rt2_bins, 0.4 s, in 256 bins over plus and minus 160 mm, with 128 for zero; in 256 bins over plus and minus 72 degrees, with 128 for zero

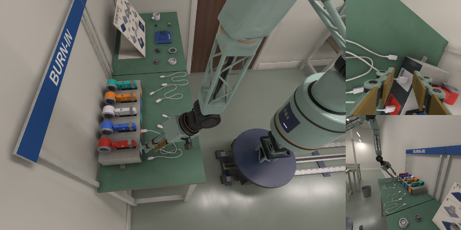R 836 109 91, 64 2 -77, 74 27 62, 42. Base. Camera 762 433 892, -4 -52 -85, -100 8 -1

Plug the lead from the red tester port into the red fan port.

0 121 135 124 168 130 84 194 128 128 128
